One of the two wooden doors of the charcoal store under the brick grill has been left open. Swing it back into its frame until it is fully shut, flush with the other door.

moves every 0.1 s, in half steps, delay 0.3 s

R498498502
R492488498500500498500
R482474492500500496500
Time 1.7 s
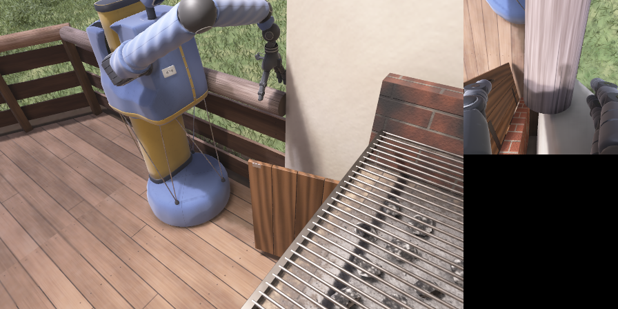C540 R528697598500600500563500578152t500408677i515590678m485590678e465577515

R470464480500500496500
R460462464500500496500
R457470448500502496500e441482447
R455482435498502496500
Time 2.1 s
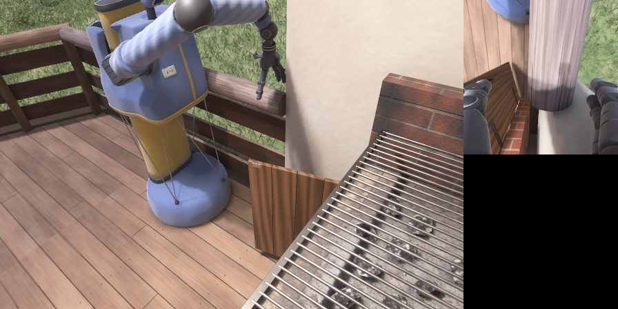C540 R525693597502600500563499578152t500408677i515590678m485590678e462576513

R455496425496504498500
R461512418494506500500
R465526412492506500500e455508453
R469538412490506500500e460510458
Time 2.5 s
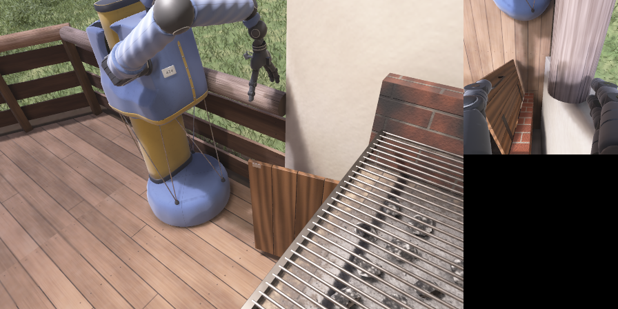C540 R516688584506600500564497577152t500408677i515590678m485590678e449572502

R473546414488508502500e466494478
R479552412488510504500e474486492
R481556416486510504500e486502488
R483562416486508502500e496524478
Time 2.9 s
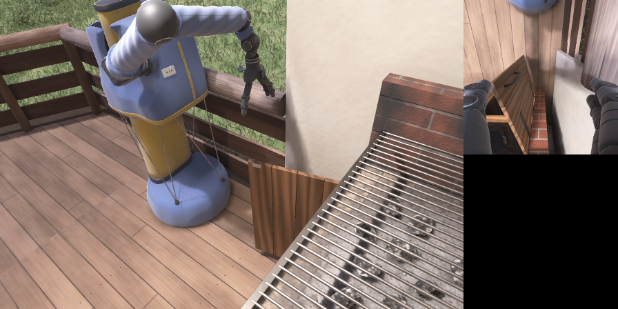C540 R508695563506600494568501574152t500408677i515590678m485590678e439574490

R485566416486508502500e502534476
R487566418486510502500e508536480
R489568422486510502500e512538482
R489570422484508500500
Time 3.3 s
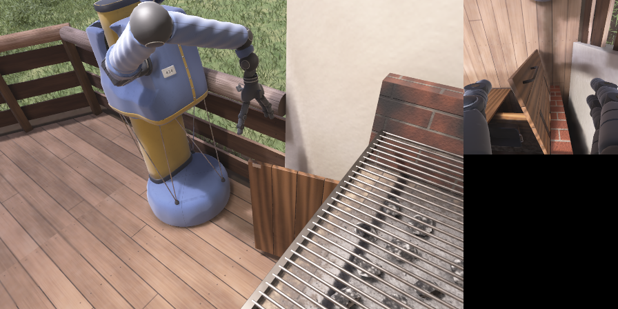C540 R504709543503599485572509569152t500408677i515590678m485590678e435574487

R491570422484506500500
R491570422486506500500
R493566426488504498500e502544476
R493560432488502496500e500542478
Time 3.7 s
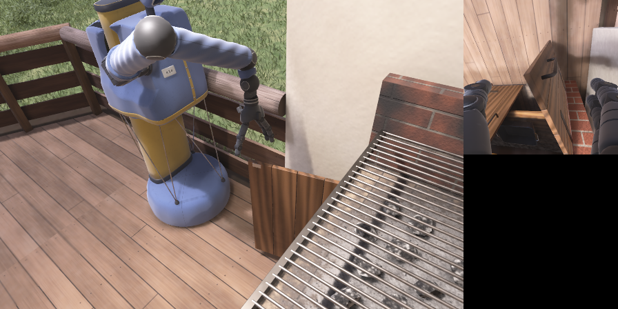C540 R502724525500597475577516562152t500408677i515590678m485590678e436582482

R495550442490500494500e492550470
R497538452492498492500e486552468
R496526460492498492500
R492516464492496492500
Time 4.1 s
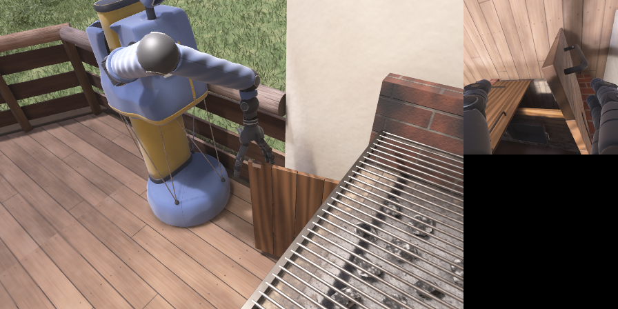C540 R500739508501594467579520559152t500408677i515590678m485590678e437592478

R486510458492496492500
R483506450494496490500m500498501
R479502438494498490500e442512465
R473498426492500490500m500497501e432508463
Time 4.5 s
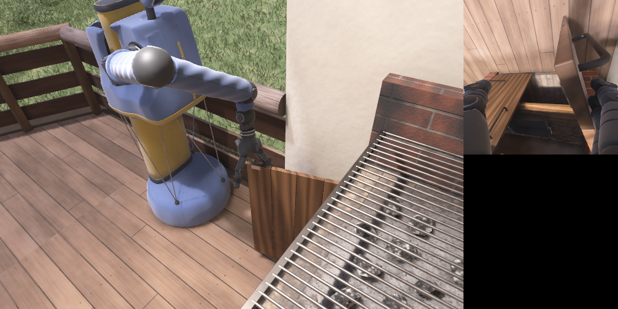C540 R499745499507592463578518560152t500408677i515590678m485592677e433599471

R473498418492500490500e426510463
R475498412492500490500e422514463
R481498410492502490500m500497501e413544453
R485498408492502490500e397574443
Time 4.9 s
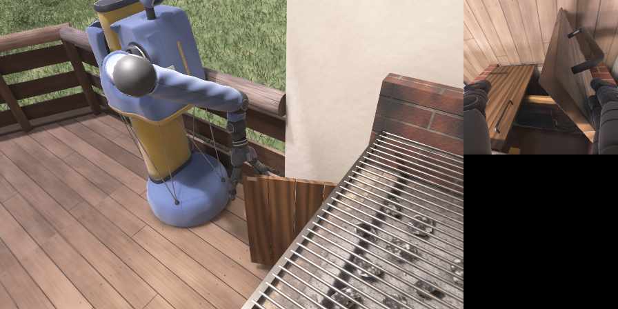C540 R494746483514590459578515560152t500408677i515590678m485592678e421601464

R487500406490502490500e395588445
R493500406490502490500m500497501e408576459
R501500406490504488500e426556473
R509500408490504488500e432562477
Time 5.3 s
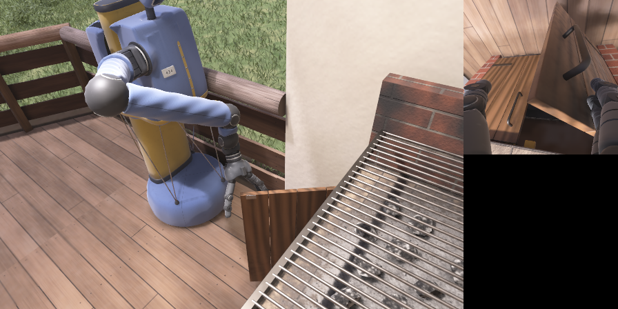C540 R491746463520587454580513559152t500408677i515590678m485591678e401609454

R515500408490504488500m500498501e442558481
R519502408490502488500m500499501e454542487
R527500410490502488500e472530492
R531500414490504488500e486522496
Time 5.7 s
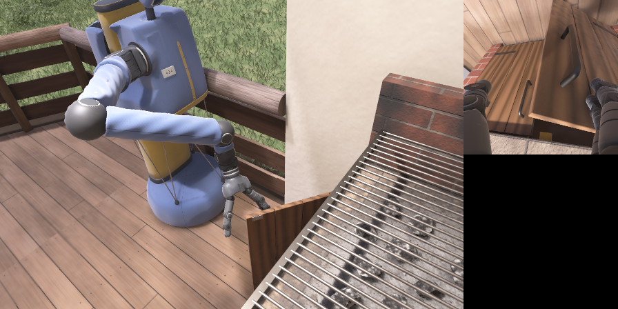C540 R492747442525582448582510556152t500408677i515590678m485589678e384623447

R535500418490502488500m500500501e492518498
R539500424492502488500m500499500
R539500436494502488500m500500499
R539500444494500490500m500500499
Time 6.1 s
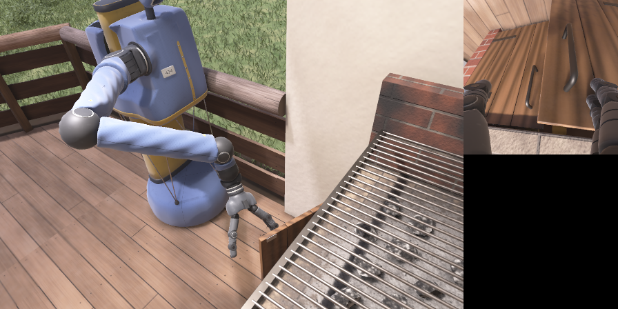C540 R498748421530576442584507554152t500408677i515590678m485590679e378629445

R535500452492500490500e510514500
R534498460494498490500m500501500
R530498472496498492500
R526498478496498494500
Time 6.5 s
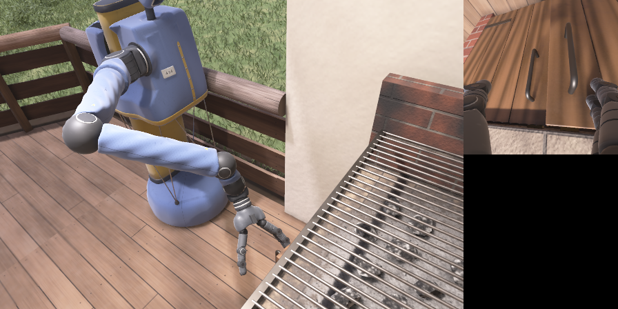C540 R506749406535571439585503552152t500408677i515590678m485590678e379633445

R522498482
R520498486498498496500
R516496488498498496500e512506500
R512496490
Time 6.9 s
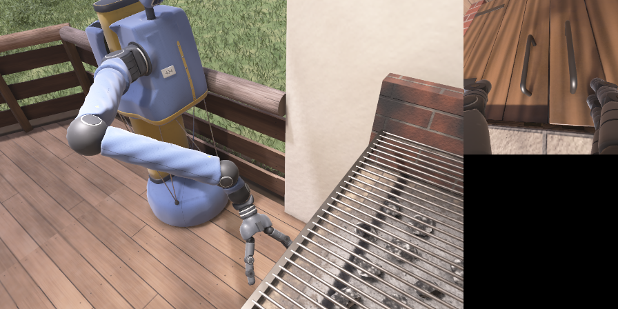C540 R512749399538568437585501553152t500408677i515590678m485591678e381635445

R508496494
hold
hold
hold
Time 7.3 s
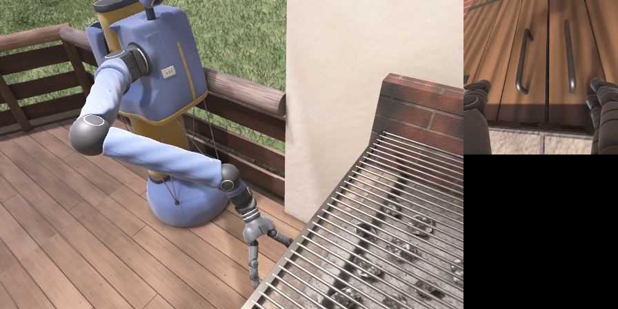C540 R515749397541567438584500555152t500408677i515590678m485590678e383635445

R492494510
R476494524
R456494542e468498498
R443490551e452502495
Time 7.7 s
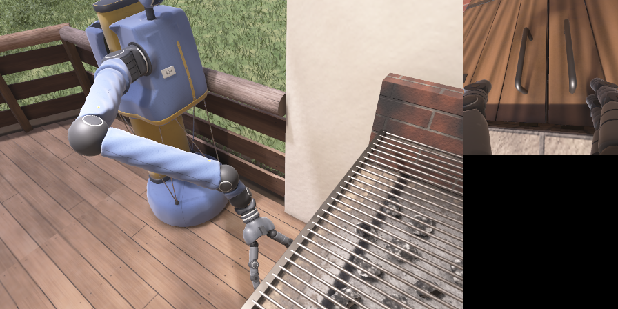C540 R515749397542566438583500556152t500408677i515590678m485590678e382635445

R435486557e432524493
R435486559500500500500
R443484549
R454484543
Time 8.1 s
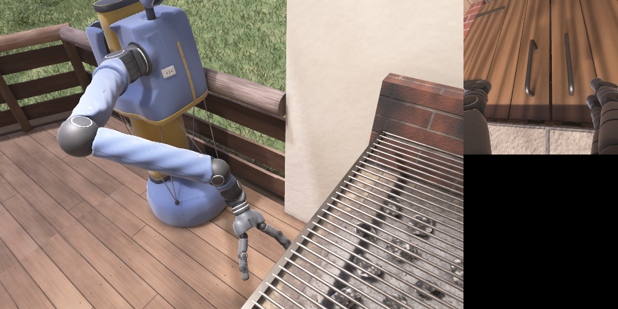C540 R505748406541566437584500554152t500408677i515590678m485590678e374635444

R468486532
R478490520
R490492510
hold
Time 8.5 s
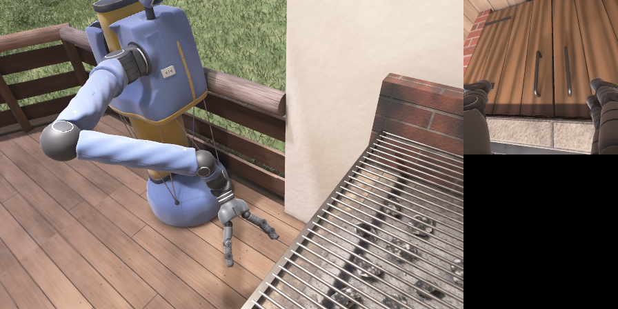C540 R493745416541566437584499554152t500408677i515590678m485590678e361637444

hold
hold
hold
hold
R502494506
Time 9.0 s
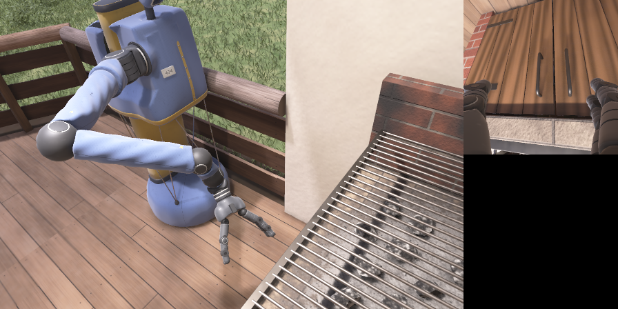C540 R491744417541566437584500554152t500408677i515590678m485590678e358637444

R502492506
Re502498500
hold
hold
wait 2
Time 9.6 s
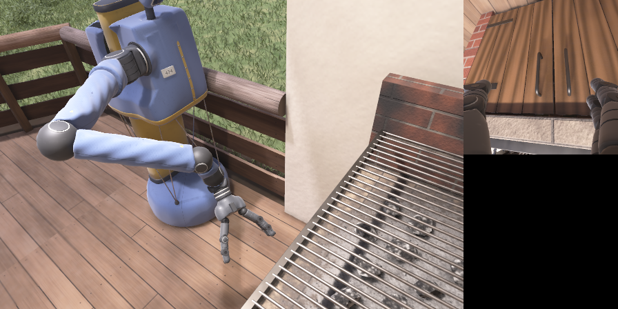C540 R491744417541566437584500554152t500408677i515590678m485590678e358637444

hold
hold
hold
hold
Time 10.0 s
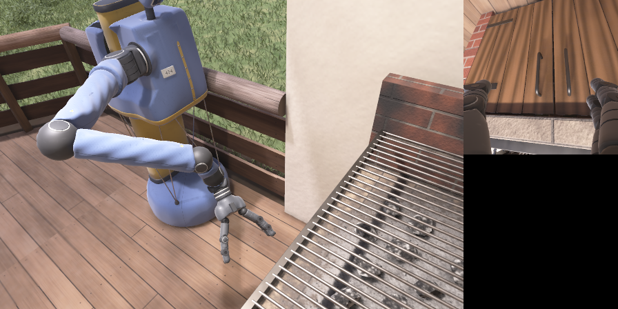C540 R491744417541566437584500554152t500408677i515590678m485590678e358636444

hold
hold
hold
hold
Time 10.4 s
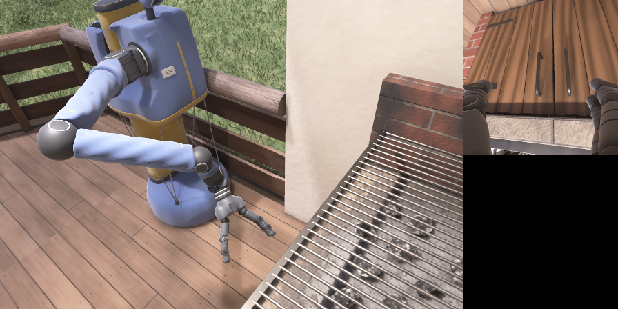C540 R491744417541566437584500554152t500408677i515590678m485590678e358636444

done
